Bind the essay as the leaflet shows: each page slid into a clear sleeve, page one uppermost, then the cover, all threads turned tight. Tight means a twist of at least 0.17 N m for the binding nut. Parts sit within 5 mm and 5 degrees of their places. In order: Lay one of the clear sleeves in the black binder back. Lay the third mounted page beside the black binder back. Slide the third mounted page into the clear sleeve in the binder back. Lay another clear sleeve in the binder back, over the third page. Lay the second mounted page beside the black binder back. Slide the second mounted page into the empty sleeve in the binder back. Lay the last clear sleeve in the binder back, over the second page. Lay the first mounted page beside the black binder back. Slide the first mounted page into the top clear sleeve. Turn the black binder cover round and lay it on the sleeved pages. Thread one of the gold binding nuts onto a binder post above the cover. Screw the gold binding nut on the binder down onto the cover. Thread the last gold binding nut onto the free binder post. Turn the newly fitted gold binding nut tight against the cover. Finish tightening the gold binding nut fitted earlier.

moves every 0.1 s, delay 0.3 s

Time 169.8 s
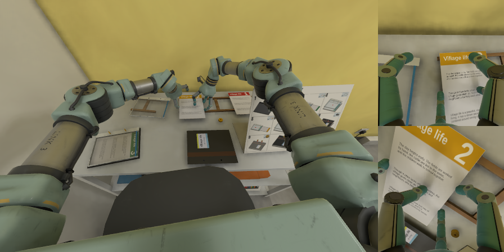C551 R521621394476597499597524504064t500460647i535521647m466521647e564543332 L486613405513579560584459535120t500568646i559466647m442465646e433552316 E492551

R486497458500525501500i499497499e517480494 L503498489497524500500
R486498459500525501500e513485495 L505499487497524500500
R485498459500525500500e509489496 L507499486497524500500
R484498460500524500500e506493497 L508500485497524500500
R482498461500524500500i500497500m500497500e499494499 L509500483497524500500
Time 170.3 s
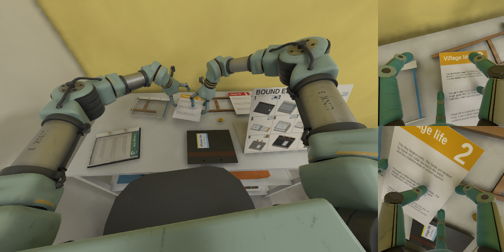C551 R518617381477597506594524477064t500460647i535520647m466520646e575530330 L486609402528581551591461511120t500568646i559466647m441465646e428551316 E492551

R482498462500524501500 L509500482497524500500
R481497463500525501500 L510500481497524501500
R480498463500525501500 L511500479497524501500
R480498464500525500500 L511500477497524501500
R479498465501525500500 L512500475497524501500
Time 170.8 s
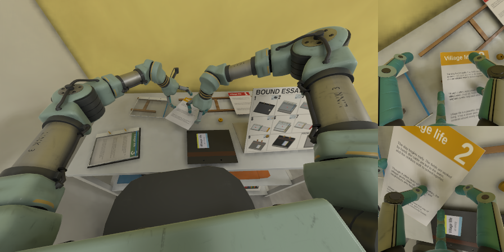C551 R512617366480597513581523446064t500460647i535520646m465520646e578525328 L490609397542584535591462481120t500568646i559466647m441466646e427552316 E492551

R479498466501525500500m501498501 L512500474498524502500
R478498466501524500500 L512500473498524502500
R478498467500524500500 L512500472498524502500m498505501
R478498468500524500500 L512501470497524502500
R477499469500525500500 L512501468498524503500
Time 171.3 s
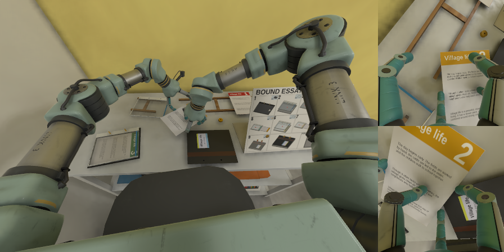C551 R504617352486597519558524422064t500460647i535520646m465520647e571521328 L494609388549585517580464453120t500568646i559466647m441466646e430552316 E492551

R477498471501525500500m501498499 L512500467498524503500m499505500
R478499472501524500500 L511500466498523503500
R480498476501521500500e467502500 L509500469498520503500
R484499481500517500500m500497499 L507500473499516502500
R488498487500512500500 L505500480499511502500m498504499
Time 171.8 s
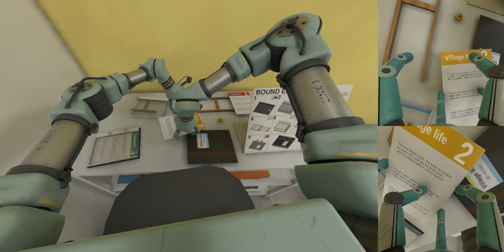C551 R496616339493597522528523407064t500460647i535520646m466520647e559521330 L499610377549587499561465429120t500568646i559466647m441466647e434551317 E492551

L503499488499506501500
L501499493
hold
Rm500498500
R500499501
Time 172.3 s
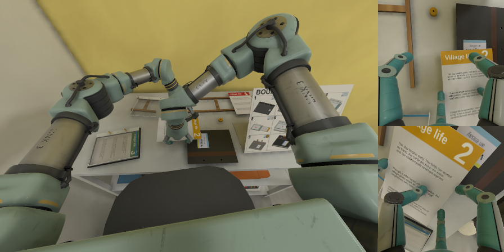C551 R490616331499597523507523403063t500460647i535520647m466520646e549521330 L502610368545589488544467417119t500568646i559466647m441466647e435550317 E492551

hold
Rm500498500 B500500502
B500500504
B500500507
Ri499496500 B499500509
Lm498504501 B498499511
B498499513
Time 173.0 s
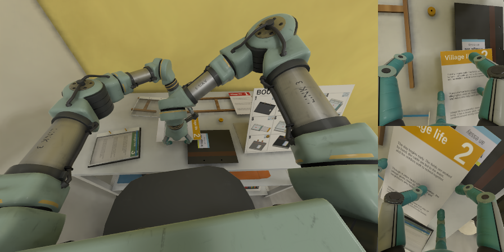C551 R490616331499597523507523403064t500460647i535520647m465520646e548521330 L502610367544589487543466416120t500568646i559466647m441466646e435550317 E492551

Rm500498501 L500499497 B498500516
B498500517
R499499501501500500500 B498499517
R500499501 B498499517
Ri499497500 B498500518
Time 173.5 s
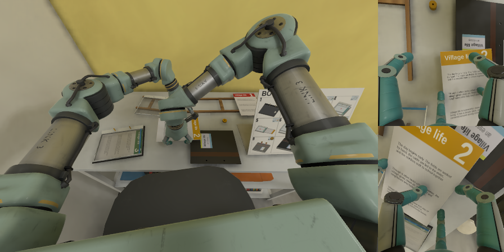C551 R490616331499597523507523403064t500460647i535520647m465520647e548521330 L502610367544589487543466416120t500568646i559466647m441466647e434550317 E492551

Rm500498499 B498500517
B499499516
Lm499505499 B499499514
B499500512
B499500510
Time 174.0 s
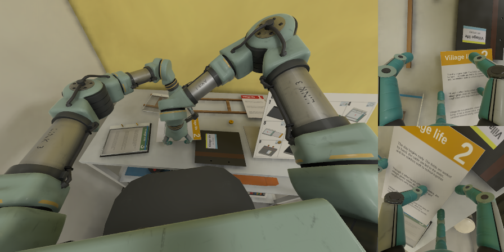C551 R490616331499597523507523403064t500460647i535520647m465520647e548521330 L502610367544589487543466416120t500568646i559466647m441466647e435550317 E492551

B499500507
Ri499497499 B499500505
hold
hold
Lm498504501
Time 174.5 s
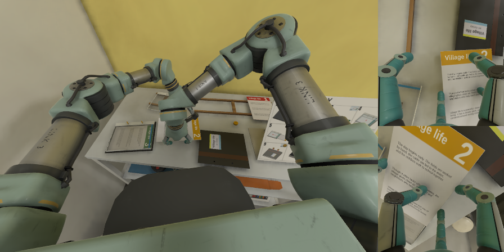C551 R490616331499597523507523403064t500460647i535520647m465520647e548521330 L502610367544589487543466416119t500568646i559466647m441466646e435550317 E492551

hold
hold
hold
R497505499500500496500 L496503498500500496500
R495512499500500493500 L493509499500500493500
R494520499500500492500 L492517499500500492500
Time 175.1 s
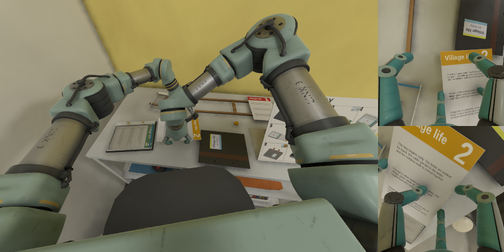C551 R490616331499597523507523403063t500460647i534520646m465520647e548521330 L502610367544589487543466416120t500568646i559466647m441466647e435550317 E492551

R496523500501500494500 L494521499500499494500
R498518500 L496517498m500503500
Ri500498500m501499500
hold
R501499499500500500500
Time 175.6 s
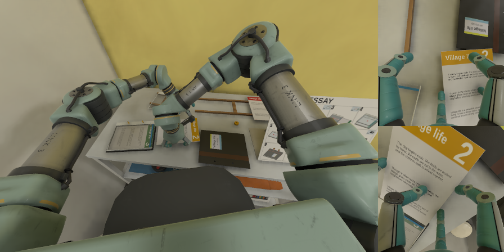C551 R489623331506597523508523403063t500460647i534520646m465519646e542524330 L500615368551585487540463416120t500568646i559466647m440467647e432555316 E492551

Lm499502500
hold
Rm500499500
R495500500501500501500 L496500498500499501500
R487503500503499503500 L488501498502499503500
R481504499503499504500 L481502498503499504500m499502499
R479503499i500498501m501500500 L479501498
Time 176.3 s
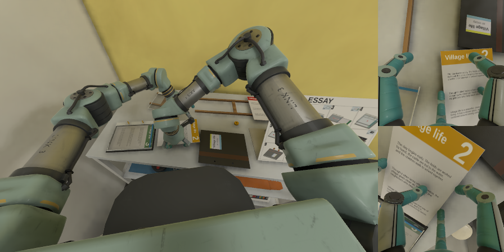C551 R489624331507597523508523403063t500460647i535520646m465520647e540526330 L500617368552585488540463416119t500568646i559466647m441467647e431557316 E492551

R484502499 L483502498
R491504499 L490503498
R497505499i499498500m500499500 L496504498
R500504499 L500504498m499502501
R501502498i499499499 L501502497
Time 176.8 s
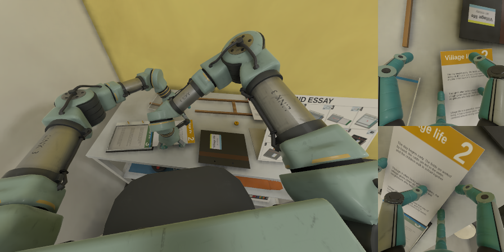C551 R482626331504597526508526404064t500460647i535520647m466520647e536528330 L494618368549587490542467415120t500568646i559466647m441466646e426556315 E492551

R501500496m499499500 L501500496
R501500496i499499499 L501500495499500500500
R501500497499500500500 L501501497498500500500m500502500
R501500499498500500500 L501503499497500500500
R501500501497500500500 L501503500
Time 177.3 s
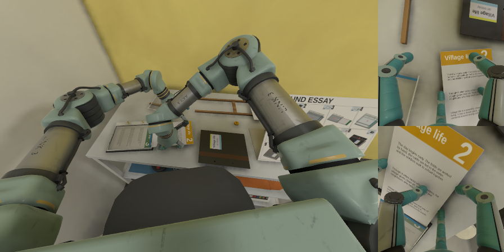C551 R481627331503597526508526404063t500460647i535520647m466520647e535530330 L493620367549587490542467415120t500568646i559466647m441466647e425557315 E492551

R499499501 L499502500498499500500
R496499500 L496500499
R493499499 L493499498
R491499499m500501500 L491498498
R491499499 L491498498
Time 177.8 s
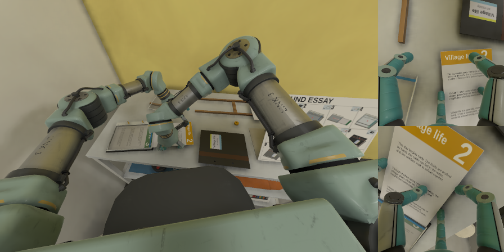C551 R481628330503597524508523403063t500460647i534520647m465520647e536531330 L493621367549587488542465416120t500568646i559466647m441466647e427558315 E492551

R491499499500500501500 L492499498500500501500m499501500
R492499498500500502500m500499500 L492500498500500502500
R492499498 L492500498
R490499498500500502500 L491500498500500502500
R487499498 L488499498m500501500
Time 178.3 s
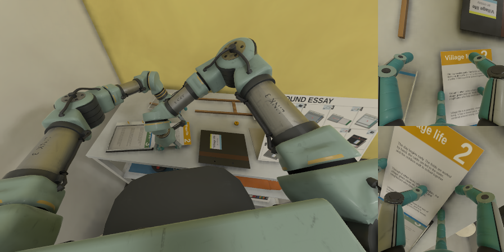C551 R478628330503597523508523403064t500460647i534520647m465521647e533531329 L489621367549586488542464417120t500568646i559466647m441466647e425558314 E492551

R485499498 L485499497
R484499498 L483499497
R486499498 L486499497
L491499498
hold
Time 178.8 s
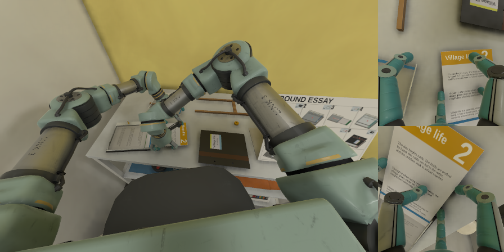C551 R473628330501597523508523403063t500460647i534520647m465520647e530533329 L485622367547588488543465417120t500568646i559466647m441466647e422557314 E492551

Ri500499500
hold
hold
hold
hold
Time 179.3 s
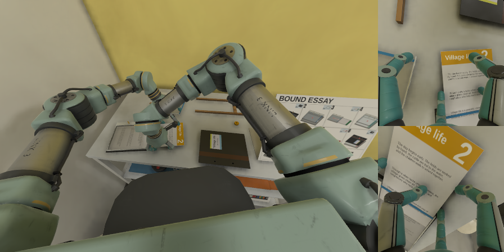C551 R470628330501597523508523403063t500460647i534520647m465520647e527533328 L481622367547588488543465417120t500568646i559466647m441466647e420557313 E492551

R501499500 L502498498
R502499501
Lm499500500
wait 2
L501499498
hold
R501499498 L501499500
R501499495i500499500 L501499502m500502500
R501499492i500499500 L500499505
R501498490i500501500e498498499 L500499507
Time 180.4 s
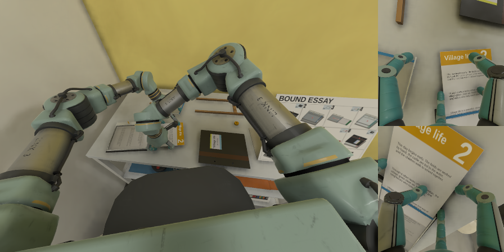C551 R470628330501597523508523403064t500460647i535520647m465520647e528534328 L481622367547588488543465416120t500568646i559466647m441465647e420557313 E492551

R501498490i500501500e498497499 L500498507m500499500
R502498492 L500498506
R502494495 L499491503
R502485498500499501500 L496479501500499501500
R506479503498496503500 L484467500501495501500
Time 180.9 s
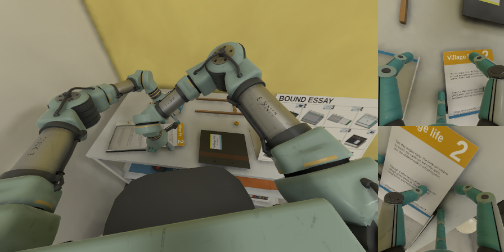C551 R470628328501597523508523403063t500460647i535520647m465520647e527533328 L481622369547587487543465417120t500568646i559466647m441467647e423557314 E492551

R515480511495490506500 L465460499503489503500
R524485520492484510500 L445461499504483503500
R532491528490479514500 L429466500505478504500
R536493532491476517500 L420477500505476503500
R538495533492475519500 L416489500506474502500
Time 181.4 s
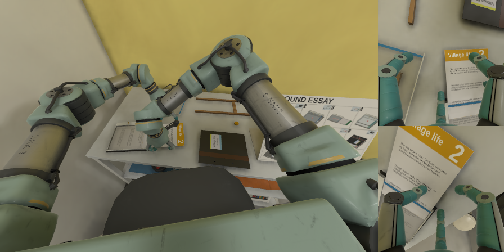C551 R471623328498598521511521403063t500460647i535520647m465520647e531529329 L477614371546588490547466418120t500568646i559466647m441466647e419552313 E492551

R537495530495477520500 L419502500506475501500
R533496527497480519500 L425512500506477501500
R527497522498483516500 L438518500505481500500
R521497518499487513500 L452520499504485500500
R515498512500491509500 L468516499503490500500
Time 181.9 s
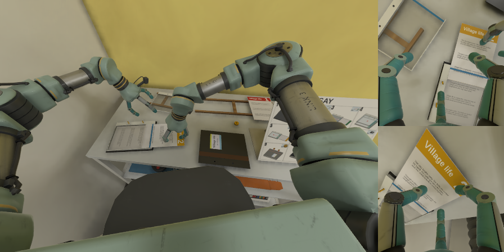C551 R484621340472596504537515408063t500460647i535520647m465520647e565534332 L445606372542590512573474436120t500568646i559466647m441466647e393546300 E492551

L483509499
hold
hold
hold
hold
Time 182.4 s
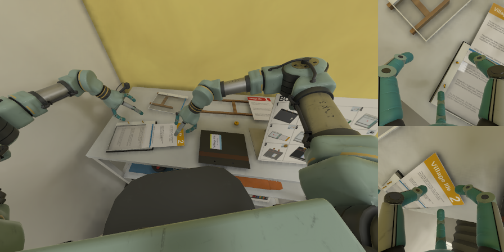C551 R492620347456590497550521416063t500460647i535520647m465520647e581542329 L426613373539589525584477451120t500568646i559466647m441466647e383551291 E492551

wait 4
R500507499501500501500 L501506497500499500500
R499515500 L501514495499499500500
R496516500 L501519495
R493511500 L501517496
R490504499 L501510498
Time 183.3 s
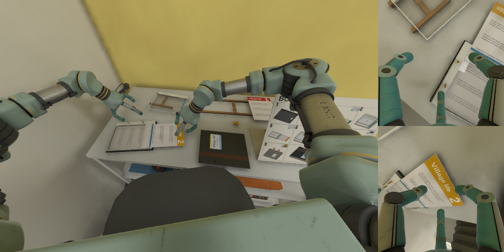C551 R492621347455589497550522416063t500460647i535520647m465520647e582542329 L426614373538589526585478452120t500568646i559466647m441466647e382551290 E492551

R489500498
R487497498
R486496498e485498504
R482496498e482497504
R479497497i497497500
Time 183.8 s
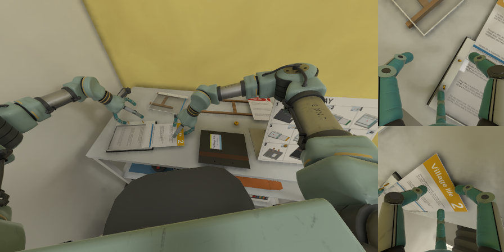C551 R489625347455589497550523416064t500460647i535520647m465520647e579546331 L425619372538589525585478452119t500568646i559466647m442466646e383554291 E492551

R475499496
R475499496i495495500 Lm498501500
R480499497i493494500
Ri491492500 Lm498504501
Ri489490499 Lm499506502
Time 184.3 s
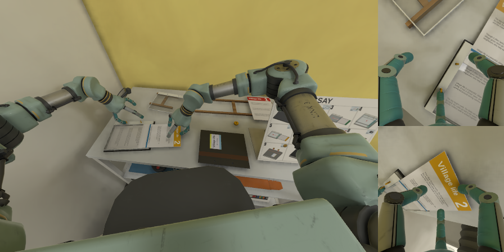C551 R481624347456590497550522416068t500460647i539525647m465520647e572544332 L425619372537590525585478452120t500568646i559466647m442463646e383554291 E492551

Ri487488499 L503503498500499498500m500507502
Ri486487498 Lm501509502
Ri485485498 Lm502510502
Ri483484497 Lm502511502
R497501498501499503500i483484497
R500502497501498504500i482483497 Lm503513503
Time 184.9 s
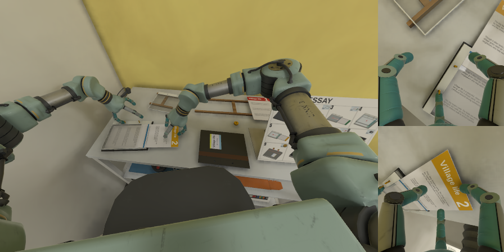C551 R478623346456590497550521416069t500460647i541526647m465520647e567544333 L424619373536590525585479452123t500568646i559466647m440459645e383554291 E492551

R503503496 Lm501511502
R500500496500499503500i496497499 Lm500509501
R493498497i499500500 Lm499508501
R486497497i502502500
R481497498i503503500 Lm498505501
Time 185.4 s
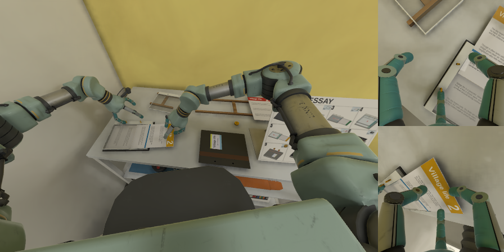C551 R479625345454589497550523417055t500460647i525511645m465520647e569545332 L425619372537590525585479452119t500568646i559466647m443467647e383554291 E492551

R479497497i504503500 Lm498504500
R482498498i505504501 Lm498503500
Ri505504501 Lm498502500
Ri505504501 Lm497501500
hold
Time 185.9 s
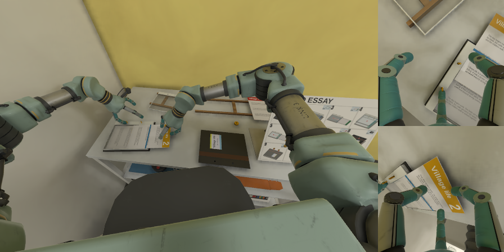C551 R472624345453588497550524417059t500460647i529515645m465520647e565546333 L425619372537589525585478452118t500568646i559466647m443470647e383554291 E492551

Lm497500500
Lm496500500
R498499499 Lm496499499
R488499498
R475498497501500499500 Lm496499499
R463498495 Lm496499500
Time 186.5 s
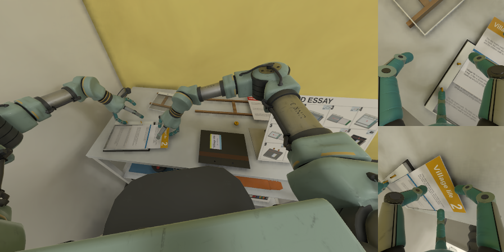C551 R470624345453588497550524417063t500460647i534519646m465520647e562546333 L425619372537589525585478452118t500568646i559466647m442469647e383554291 E492551

R456498495500501498500 Lm496498500
R456499495
R461499496500501499500
R469499497 Lm495497499
R476498498
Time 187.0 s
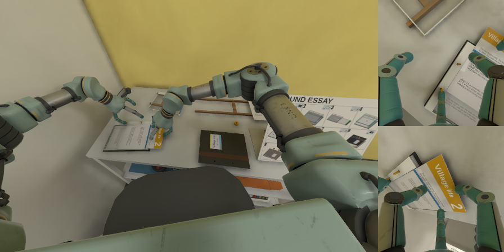C551 R460624344454589497550524417063t500460647i535519646m465520647e552547333 L425619372537589525585478452119t500568646i559466647m442468647e383554291 E492551

R481498499
R485498499 Lm494497499
R490498499 Lm494497499
Lm494496499
Ri499500500
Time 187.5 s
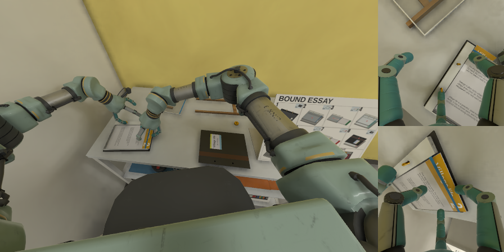C551 R447624343455589497550523416063t500460647i535519646m465520647e539548332 L425619372537589525585478452119t500568646i559466647m442467647e383554291 E492551

Ri498499500
Ri497499500
hold
R503497499i497498500 L501499498
R509494499i496498500 L501492498m494496499
R512485499 L500484498
R510473499i497498500 L500475499
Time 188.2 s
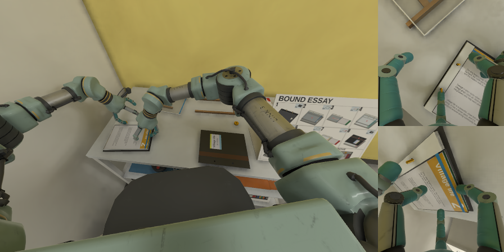C551 R444623343455589498550523416065t500460647i537521647m465520647e536548331 L425619372537589525585478452119t500568646i559466647m442467646e383554291 E492551

R506467499i500499500 L501471499m502501501
R503467498i501500500 L502473499m504503501
R502475499 L501481498m504503501
Ri501501500 Lm503502500
L501495499
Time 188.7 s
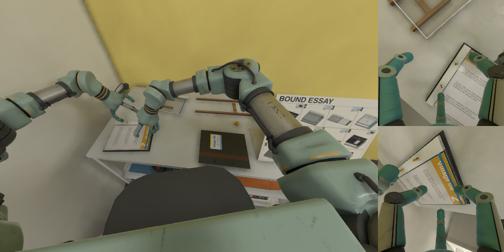C551 R447616343455589498550523417062t500460647i533519647m465520647e540543332 L425612372538589525585477453123t500568646i559466647m437464646e382551290 E492551

hold
hold
hold
hold
hold
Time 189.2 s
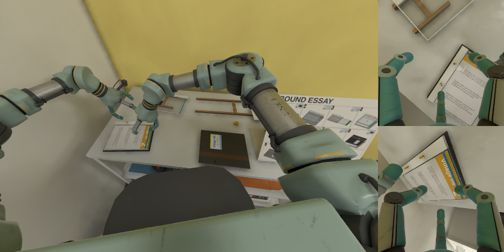C551 R447611343455589498550523416063t500460647i534520647m465520647e541540332 L425609372538589525585477453120t500568646i559466647m441466646e382549290 E492551

R515497503503497499500t500508500i493496500m507496500 L513498499500497499500t500492500i493504500m508504500
R531496508506494497500t500512500i490494500m511494500 L527498499499494498500t500489500i490506500m511506500
R552494516510489496500t500512500i489494500m511494500 L544498499498490497500t500490500i490506500m511506500
R566493520512486494500t500512500i489494500m511494500e548480501 L557497498498486496500t500493500i490506500m511506500
R578493524514483493500t500512500i489494500m511494500 L567496497498484495500t500496500i490506500m511506500
R583492525515482491500t500512500i489494500m511494500 L575495496498482494500t500496500i490506500m511506500
R586492525516480490500t500504499i495497498m505497498 L578495495497481493500t500494500i490506500m509505500
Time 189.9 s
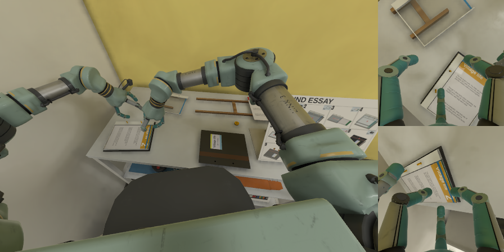C551 R457610346457591501557527422040t500473647i524514647m475514647e547537333 L434609372538588527588474459097t500557646i549472647m452472646e383549291 E492551

R586492525515479489500t500512494i484491491m516491491 L580495495497481492500t500492500i496503500m504503500
R586493525514478488500t500503499i496497498m504498498 L580495495497481491500t500490500i496502500m503502500
R586494526514478487500t500512495i486492493m514492493 L580495495497481490500t500497500i495503499m505503499
R586495527513477485500t500517491i480489486m519489486e545484483 L579495495497481490500t500489498i482510495m517510495
R586495527512476484500t500496503i505503504m495503504e539485483 L579496495497481489500t500498500i499501500m501501500
